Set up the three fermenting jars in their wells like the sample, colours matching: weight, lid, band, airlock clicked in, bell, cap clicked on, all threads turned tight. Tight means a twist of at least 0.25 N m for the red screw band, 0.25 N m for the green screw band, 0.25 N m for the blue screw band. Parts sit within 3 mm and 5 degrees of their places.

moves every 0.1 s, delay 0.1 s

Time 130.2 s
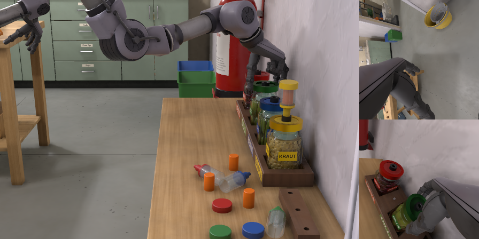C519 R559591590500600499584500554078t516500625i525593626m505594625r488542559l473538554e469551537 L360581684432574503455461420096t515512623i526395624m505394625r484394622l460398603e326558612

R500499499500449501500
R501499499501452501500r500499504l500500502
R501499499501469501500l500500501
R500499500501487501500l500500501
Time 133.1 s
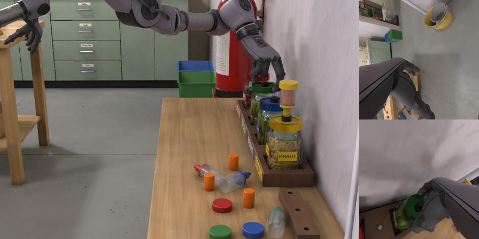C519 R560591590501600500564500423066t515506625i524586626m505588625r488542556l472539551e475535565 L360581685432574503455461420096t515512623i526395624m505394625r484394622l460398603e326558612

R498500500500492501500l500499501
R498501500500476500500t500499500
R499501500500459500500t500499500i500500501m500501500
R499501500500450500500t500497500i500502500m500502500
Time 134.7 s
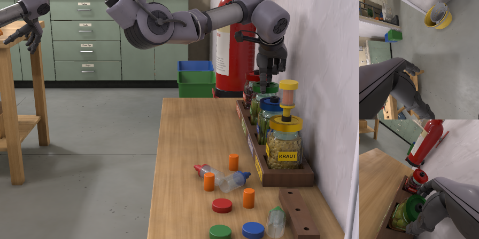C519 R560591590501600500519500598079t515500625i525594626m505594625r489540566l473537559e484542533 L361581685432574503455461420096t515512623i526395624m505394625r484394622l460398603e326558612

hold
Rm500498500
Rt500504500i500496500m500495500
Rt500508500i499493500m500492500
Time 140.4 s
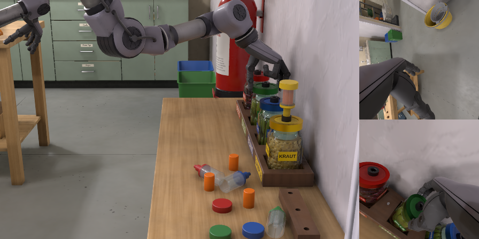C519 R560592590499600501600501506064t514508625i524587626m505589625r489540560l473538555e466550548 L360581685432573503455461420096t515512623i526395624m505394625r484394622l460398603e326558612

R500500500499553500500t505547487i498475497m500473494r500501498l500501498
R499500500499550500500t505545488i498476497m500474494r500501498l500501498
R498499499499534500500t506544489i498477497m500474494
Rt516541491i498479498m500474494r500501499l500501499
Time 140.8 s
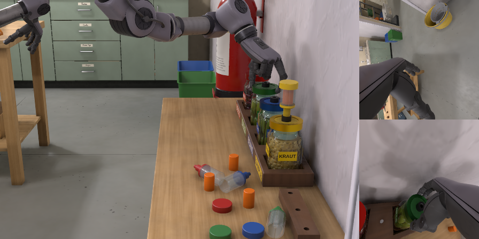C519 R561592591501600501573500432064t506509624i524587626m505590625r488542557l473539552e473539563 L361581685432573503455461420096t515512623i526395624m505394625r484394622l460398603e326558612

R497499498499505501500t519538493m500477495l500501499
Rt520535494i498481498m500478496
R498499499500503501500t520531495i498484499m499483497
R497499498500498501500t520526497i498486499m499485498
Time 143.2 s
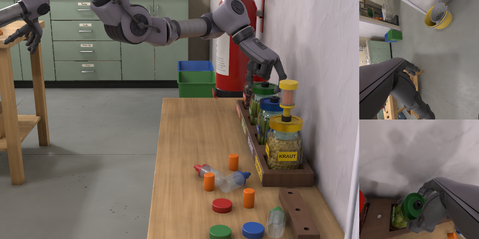C519 R559592589500600500585500447066t517507624i524589625m505587625r488543556l472540551e469544558 L360581685432573503455461420096t515512623i526395624m505394625r484394622l460398603e326558612

hold
hold
hold
Rt498514499
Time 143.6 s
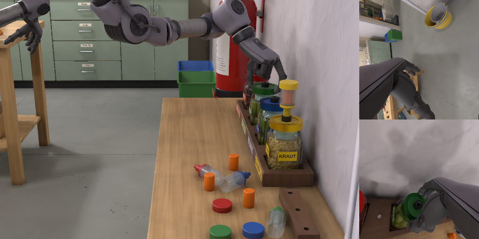C519 R559592589500600500585500447066t516507624i524589625m505587625r488543556l472540551e469544558 L360581685432573503455461420096t515512623i526395624m505394625r484394622l460398603e326558612

hold
hold
hold
hold
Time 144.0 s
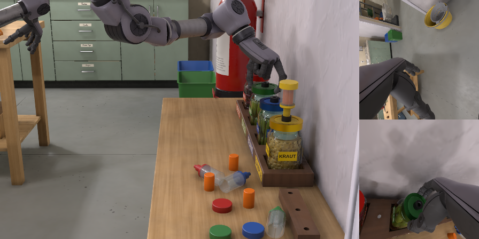C519 R559592589500600500585500447066t515507624i524588625m505587625r488543556l472540551e469544558 L360581685432573503455461420096t515512623i526395624m505394625r484394622l460398603e326558612

Rt500512499i500492500m500494499
R500499500500499500500t500505500i500497500m500497500
Rt500499500i500501500m500500501
Rm500501500
Rt500499500
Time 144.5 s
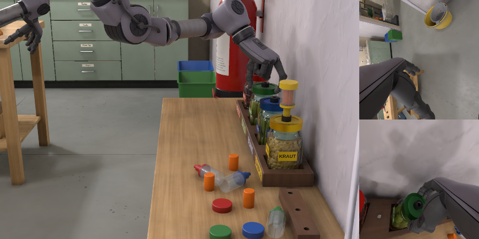C519 R559592589500600500585499447067t515506624i524589625m505588625r488543556l472540551e469544558 L360581685432573503455461420096t515512623i526395624m505394625r484394622l460398603e326558612

R500498500t500499500i500501500m500501499
R500489500t500498500i500502500m500502500
R500481500t500494500i501506500m500505500r500499502l500499502
R500480500t500495500i500504500r500499505l500499504
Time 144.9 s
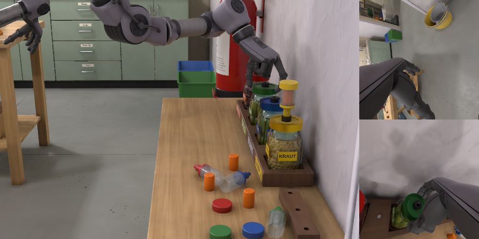C519 R559590589500600500585500447071t515504624i525591625m505590625r488543556l472540551e469544558 L360581685432573503455461420096t515512623i526395624m505394625r484394622l460398603e326558612

R499485500i500501500r500497506l500499504
R500491500r500498506l500499505
Rr500499505l500499504
Rl500499504
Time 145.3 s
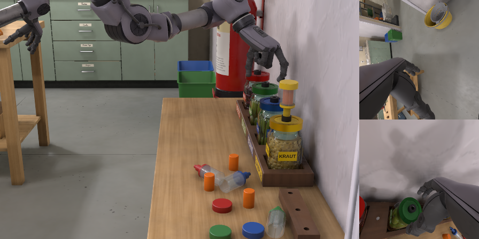C519 R559584589500600500585500447079t515500624i525594625m505594625r489540562l473539555e469544558 L360581685432573503455461420096t515512623i526395624m505394625r484394622l460398603e326558612

hold
R498500498501500500500t500502500i500498500m500498500r500500501
R491499489504494501500t500506500i499494500m500495500
R481498476506487501500t500509500i499491500m500491500
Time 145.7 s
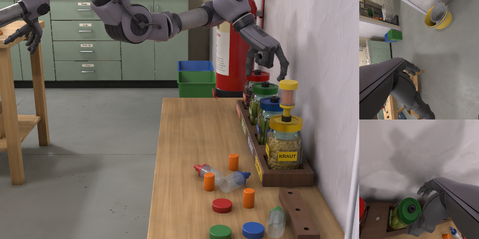C519 R559583589500600500585500447079t515500624i525594625m505594625r489540565l473538559e469544558 L360581685432573503455461420096t515512623i526395624m505394625r484394622l460398603e326558612

R471499463509480501500t500511500i499490500m500490500
R465501455512474502500t500505500i500495500m500495500
R462504450512470503500t500504500i500496500m500495500
R462506449512469504500t500502500m500498500
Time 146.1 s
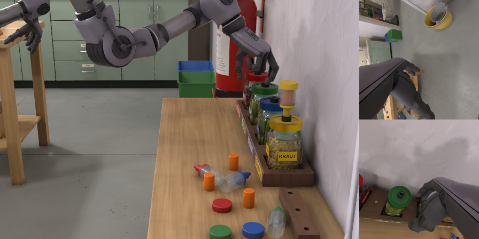C519 R550583578498599510594505467060t515509624i524584625m505584625r489540566l473538559e459556535 L360581685432574503455461420096t515512623i526395624m505394625r484394622l460398603e326558612

R464512447511468506500t500507500i500496500m500496500r500500498l500500499
R469517446509468509500t500501500i500499500m500499500r500500501l500499500
R475523447508471511500r500500501
R482525448509475512500t500498500l500500501
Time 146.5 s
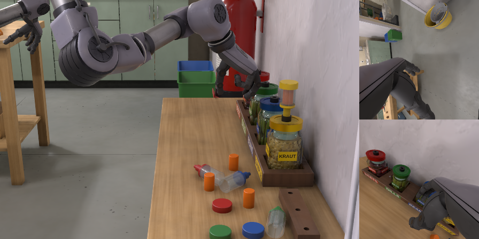C519 R533588554481596521597515518051t515515624i523580625m505580625r489540565l473538559e457547484 L360581684432574502455461420096t515512623i526395624m505394625r484394622l460398603e326558612

R487527446509479511500
R491524447509483508500
R493523451509488504500
R494522453508491501500
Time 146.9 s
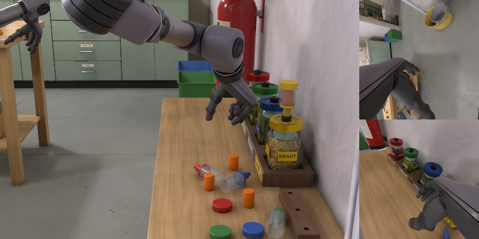C519 R525598533461589523583524550053t515513624i524581625m505581625r489540566l473538560e468517459 L360581684432574502455461420096t515512623i526395624m505394625r484394622l460398603e326558612

R495520458507495498500
R495519462506496496500
R494518466506498494500
R494516471507499493500
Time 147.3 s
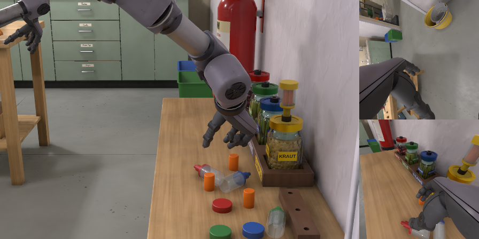C519 R522607516460587529578516560053t515513624i524581625m505581625r489540566l473538560e472507455 L360581685432574503455461420096t515512623i526395624m505394625r484394622l460398603e326558612

R494513477506500492500
R495510484505501492500
R497506491503501494500
hold
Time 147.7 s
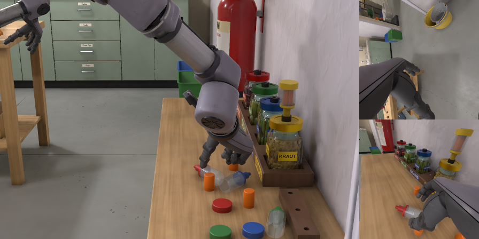C519 R521612506468588535579504561053t515513624i524581625m505581625r489540566l473538560e470508454 L360581685432574503455461420096t515512623i526395624m505394625r484394622l460398603e326558612

hold
hold
R496511504t500503500i500497500m500497500
R493522507t500507500i499493500m500493500
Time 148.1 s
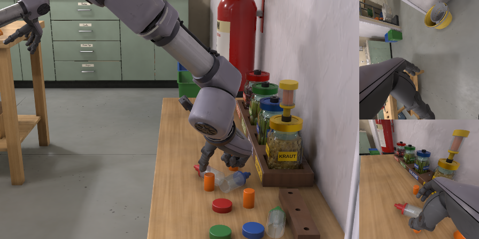C519 R520613505472588537580500561053t515513624i524581625m505581625r489540566l473538560e469508454 L360581685432573503455461420096t515512623i526395624m505394625r484394622l460398603e326558612

R492522508t500510500i499490500m500490500
R496512505t500511500i499489500m500489500
Rt500511500i499489500m500489500
R499502500t500510500i500495500m500495500
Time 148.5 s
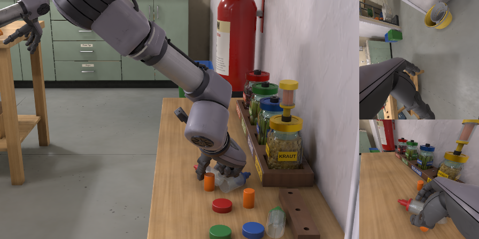C519 R518620508472588538579500561037t515520624i523573625m505573625r489540566l473538560e463518456 L360581685432573503455461420096t515512623i526395624m505394625r484394622l460398603e326558612

Rt500504499m500498499
R499501500t501516495i499492497m500493496r500500497l500500498
Rt503527490i499486495m500487494
Rt503530489i499485495m500486494r500500497l500500497
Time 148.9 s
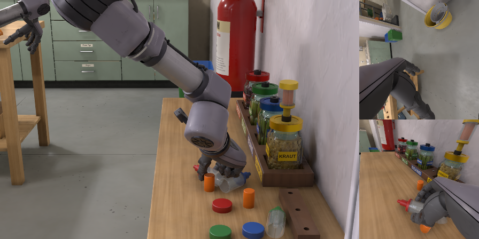C519 R518621508472589537580500561029t515524625i522568626m505568625r489540566l473538559e463518456 L360581684432574503455461420096t515512623i526395624m505394625r484394622l460398603e326558612

R499501500t503531489i499484496m500485495r500500497
R499499500r500500497l500500498
R500490500i499484495r500500497l500500498
R501480502500499499500t504530489r500500497l500500498
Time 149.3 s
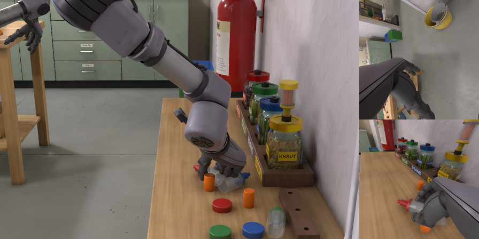C519 R518621508472589537579500561027t515526624i522567625m505567625r489540562l473538557e463518456 L360581684432574503455461420096t515512623i526395624m505394625r484394622l460398603e326558612

R506471515500491494500
R510468532500482487500m500485494r500501497l500501498
R515470548502477482500
R517476553503477479500
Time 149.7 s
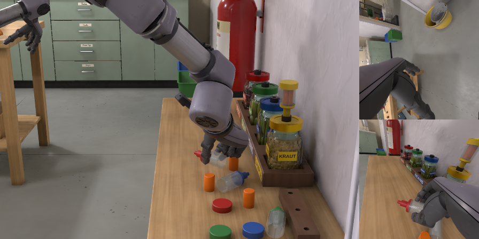C519 R520610514476591534571493570027t514525624i522567625m505567625r489540558l473538554e470507455 L360581684432573503455461420096t515512623i526395624m505394625r484394622l460398603e326558612

R518478558505479478500r500501499l500501498
R517479558505482478500
R518479558505483478500
R517479557504485478500r500502499l500501499
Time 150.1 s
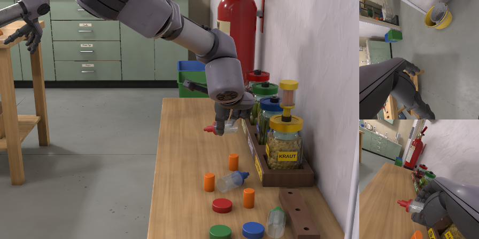C519 R528601537495594534540471587027t514525624i522567625m505567625r488542556l472539552e470516459 L360581685432573503455461420096t515512623i526395624m505394625r484394622l460398603e326558612

R517478558504486477500
R516479556503487478500
R516479556502488477500
R516479558501488477500
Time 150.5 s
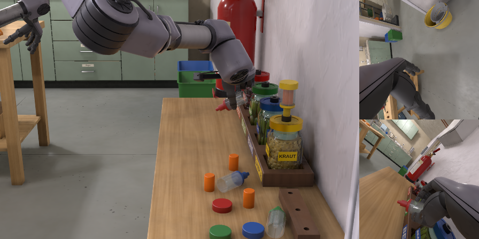C519 R536592561516590540510459590027t514525624i522567625m505567625r488543556l472540551e468533472 L360581684432573503455461420096t515512623i526395624m505394625r484394622l460398603e326558612

R516479559500489476500
R517480558499491476500
R518481557497492476500
R518482557496492476500
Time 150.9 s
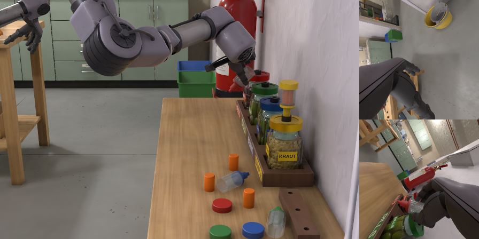C519 R544582586539581544481460590027t514525624i522567625m505567625r488543556l472540551e468547494 L360581685432573503455461420096t515512623i526395624m505394625r484394622l460398603e326558612

R519484557495493475500
R520486557494493473500
R518489551493494473500
R516492543493495475500
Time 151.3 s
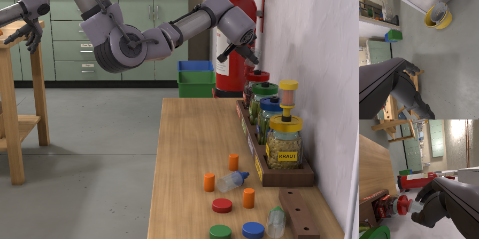C519 R553575610561566545459477588027t514525624i522567625m505567625r488543556l472540551e468553523 L360581685432573503455461420096t515512623i526395624m505394625r484394622l460398603e326558612

R511496531494497480500
R508498519496498485500
R504500509498499492500t505530489
hold
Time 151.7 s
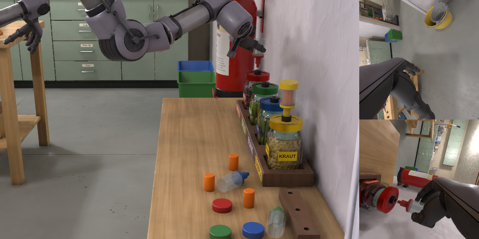C519 R558572624575549544450498587027t514525624i522567625m505567625r488543556l472540551e468551539 L360581685432573503455461420096t515512623i526395624m505394625r484394622l460398603e326558612

hold
R500500499500500500500
R500501500
R499503500499500502500
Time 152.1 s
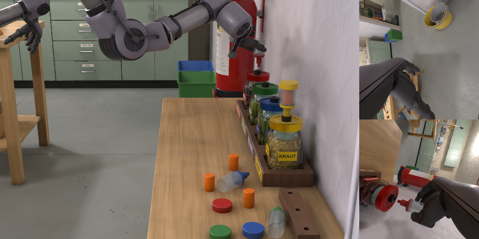C519 R559572625576547544450500587027t515525624i522567625m505567625r488543556l472540551e468551540 L360581685432573503455461420096t515512623i526395624m505394625r484394622l460398603e326558612

R499505501498500503500
R500507501499500503500
R500508500
R500509500
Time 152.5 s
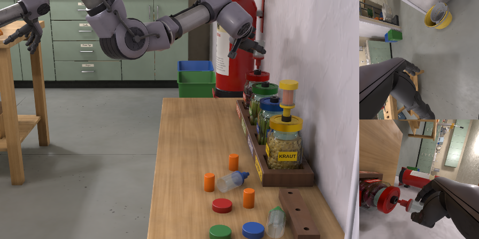C519 R559574625575550543450500587027t515525624i522567625m505567625r488543556l472540551e468551541 L360581685432573503455461420096t515512623i526395624m505394625r484394622l460398603e326558612

R500509500
hold
hold
hold
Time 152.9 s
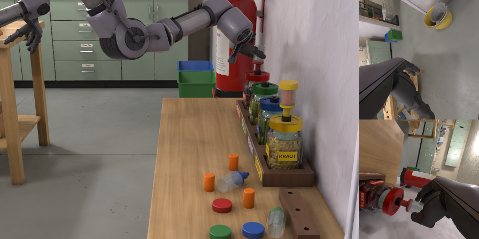C519 R559577625575550543450500587027t515525624i522567625m505567625r488543556l472540551e468551541 L360581685432573503455461420096t515512623i526395624m505394625r484394622l460398603e326558612

R499504499t506543480i498477492m500479490
R498508498499500501500t507548474i498474490m500475488
R497512497498500502500t508550472i498472488m500473486
R496515497498500503500
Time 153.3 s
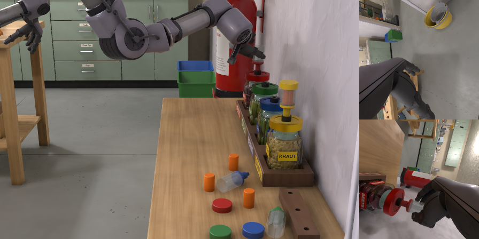C519 R558578625575551543450500587026t514526624i522567625m505567625r488543556l472540551e468551540 L361581685432574503455461420096t515512623i526395624m505394625r484394622l460398603e326558612

R495519496498500503500
R495521494497500503500t509550472i498472489m500473487
R495521494497500503500
R495519495
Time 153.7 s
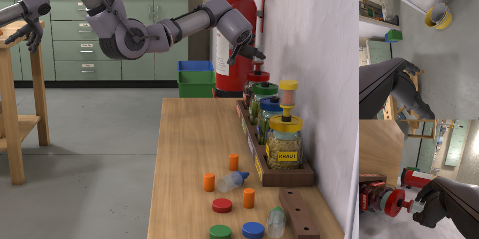C519 R558579624574551543450499587025t511526624i522566625m505567625r488543556l472540551e467551540 L361581685432574503455461420096t515512623i526395624m505394625r484394622l460398603e326558612

R497511497498500501500
R500504499498499500500
R501498500499499498500
R502494501
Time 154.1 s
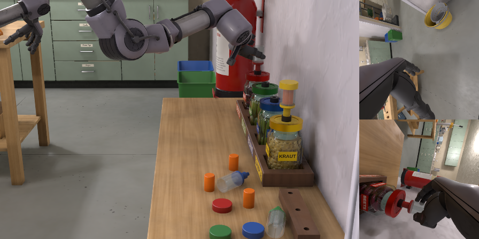C519 R558579624574552543450499587025t510526624i522566625m505567625r488543556l472540551e468551540 L360582685432574503455461420096t515512623i526395624m505394625r484394622l460398603e326558612

R502493501500500498500
R502493501
R502494501
hold
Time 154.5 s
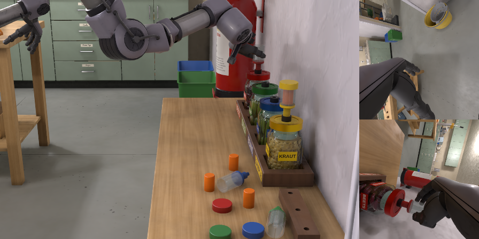C519 R558578624575551543450500587025t511526624i522566625m505567626r488543556l472540551e468551541 L360581684432573503455461420096t515512623i526395624m505394625r484394622l460398603e326558612

hold
Rt509550472m500473486
Rt506540483i498478492m500479490
R501500500t502515496i499492498m500492497
R500503500t500499500i500501500m500500501
R500503500m500501500
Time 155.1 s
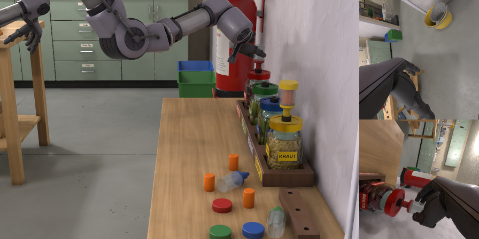C519 R559577625575550543450500587026t511525624i522566625m505567626r488543556l472540551e468551541 L360581684432573503455461420096t515512623i526395624m505394625r484394622l460398603e326558612

Ri500501500
Rt499500500m500501499
Rt499498499i500502499m500503499
Rt501494499i501506499m500506499r500499503l500499502
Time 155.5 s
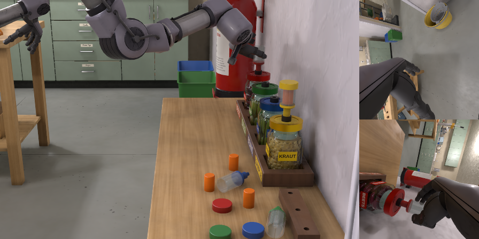C519 R559578625575550543450500587031t512523624i522569626m505569626r488543556l472540551e468551541 L360581685432573503455461420096t515512623i526395624m505394625r484394622l460398603e326558612

R498500499t502492500i501511500m500508500r500499505l500499504
R491496495t503492501i501511501m500509500r500499505l500499504
R483491489500501501500t502494501i501508501m500507500r500499505l500499505
R477490481503507506500i500503500m500504500r500499505l500499504
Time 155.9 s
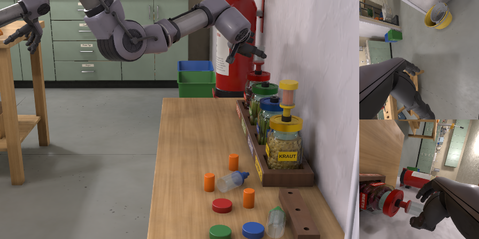C519 R556576623575550543450500587050t514514624i523580626m505579626r488542560l473539555e467552540 L360581685432573503455461420096t515512623i526395624m505394625r484394622l460398603e326558612

R475491474506515510500t501499500m500501500r500498504l500499504
R478497466509523515500i500499500r500499503
R482503459511528519500
R486508453513530520500
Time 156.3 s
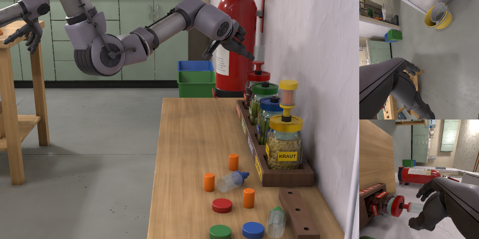C519 R548574613575557533468488594053t515513625i524581625m505581625r489540565l473538559e455558531 L360581685432573503455461420096t515512623i526395624m505394625r484394622l460398603e326558612

R489511451512530518500
R490513450512528517500
R491514449512527516500
R492515448511527516500
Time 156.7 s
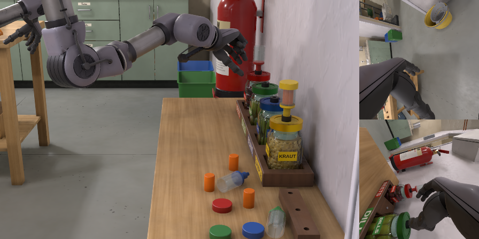C519 R542578593567573514514468594053t515513625i524581626m505581625r489541566l473538559e443561518 L360581685432574503455461420096t515512623i526395624m505394625r484394622l460398603e326558612

R492515450511526515500
R492516451511525514500
R493516449511525513500
R493516450511525512500
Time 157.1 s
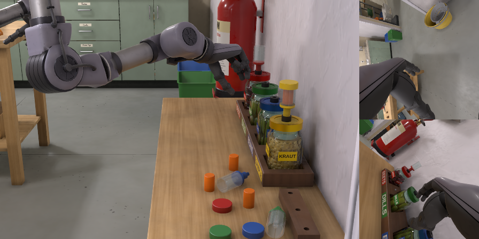C519 R538586568551586505558462572053t515513625i524581626m505581625r489541566l473538559e436560502 L360581685432574503455461420096t515512623i526395624m505394625r484394622l460398603e326558612

R493517449512526512500
R493519448513527511500
R493519446514528510500
R493519446515528510500
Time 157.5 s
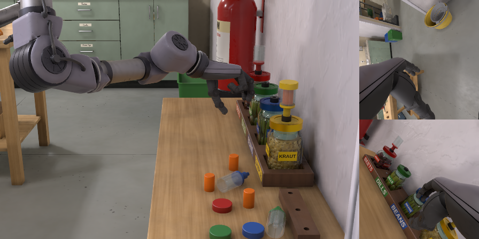C519 R535592549539592504583464543053t515513625i524581626m505581625r489541566l473538559e434553484 L360581685432574503455461420096t515512623i526395624m505394625r484394622l460398603e326558612

R492521443516530509500
R492522442517531508500
R491522442518532507500
R492522441520534507500
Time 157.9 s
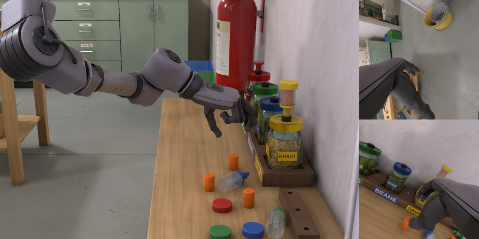C519 R530602523529595512596472491053t515513625i524581626m505581625r489541566l473538559e434543468 L360581685432574503455461420096t515512623i526395624m505394625r484394622l460398603e326558612

R491523443521535506500
R492521451521534505500
R493518462520530504500
R495512476515522502500
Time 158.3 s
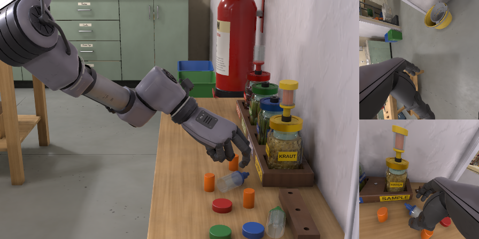C519 R527611502530592527581490442053t515513625i524581626m505581625r489541566l473538559e435534459 L360581684432574503455461420096t515512623i526395624m505394625r484394622l460398603e326558612

R497507487510515501500
R498504495505507501500
hold
R500500499500500500500
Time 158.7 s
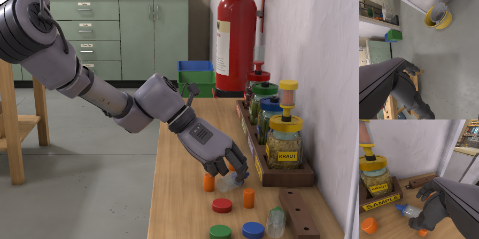C519 R526613497534588533569500427053t515513625i524581626m505581625r489541566l473538559e435532458 L360581685432573503455461420096t515512623i526395624m505394625r484394622l460398603e326558612

hold
hold
R504511505500501500500t500502500i500498500m500498500
R506522509t500505500i500495500m500495500
R505521510500501500500t500508500i499492500m500491500
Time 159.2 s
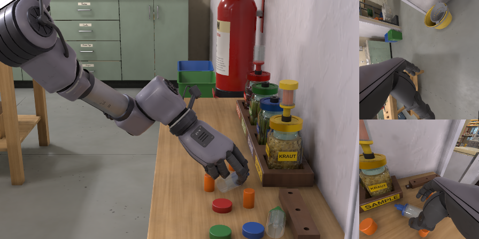C519 R527615497534588532568500427052t515513625i524580626m505581625r489541566l473538559e434534459 L360582684432574503455461420096t515512623i526395624m505394625r484394622l460398603e326558612

R504513505t500511500i499490500m500489500
Rt500511500i499489500m500489500
Rt500511500i499489500m500489500
Rt500501500i500498500m500499500
